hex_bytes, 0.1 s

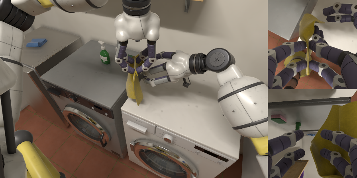R 51 510 619, -75 47 47, -54 0 -84, 44, tips 29 -35 234, 29 34 235, -29 34 235, -29 -34 234. L 3 407 527, 0 99 14, 100 0 0, 2, tips 31 0 232, 29 -28 232, -29 -25 232, -29 1 231. Camera 704, -3 73 69, 100 4 0

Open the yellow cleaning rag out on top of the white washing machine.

800803808800800800C828008008008008008008008008008008008008007FF800800800800FFF800800800800800800800800800800800800
